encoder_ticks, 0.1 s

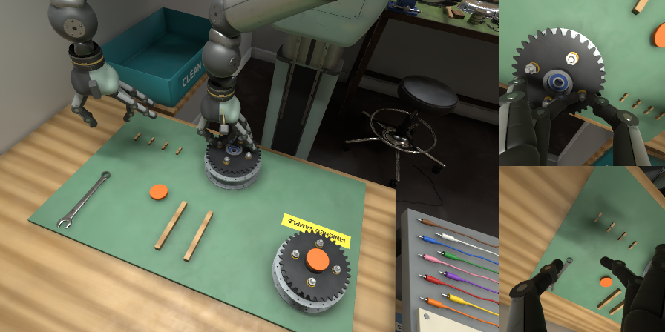R joints 115 64 -127 110 -74 6 3, 466 -390 145, -1 0 -100, -64 77 0, 58, tips 0 -39 145, 23 103 129, 0 37 146, -23 101 131. L joints 107 -16 -118 96 -56 13 -44, 382 -135 101, 0 1 -100, 41 -91 -1, 9, tips 0 15 144, 23 -86 142, 0 -12 145, -23 -80 144. Torso joints 761. Base. Camera 870 66 626, -64 -15 -76, -34 94 10
3360,2777,606,3297,1210,2112,2082,58,0,-39,145,23,103,129,0,37,146,-23,101,131,3269,1862,703,3138,1413,2199,1546,9,0,15,144,23,-86,142,0,-12,145,-23,-80,144,761,0,0,2048

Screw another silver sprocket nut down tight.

3360,2777,606,3297,1210,2112,2083,58,0,-38,145,23,103,129,0,37,146,-23,103,129,3242,1880,732,3134,1373,2181,1715,11,0,16,144,23,-86,142,0,-13,145,-23,-82,143,761,0,0,2048
